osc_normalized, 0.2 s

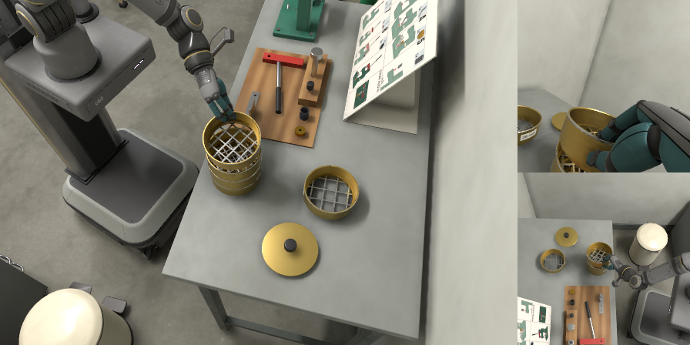R 556 35 159, 56 3 -83, 47 -84 29, 0, tips 13 33 104, 18 45 106, 3 45 104. Base. Camera 932 -412 882, -29 42 -86, 84 54 -2

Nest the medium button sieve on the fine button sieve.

[0.005, -0.010, -0.017, 0.000, 0.000, 0.000, 1.00, 0.000, 0.000, 0.000, 0.000, 0.000, 0.000, 0.000, 0.000, 0.000, 0.000, 0.000, 0.000]
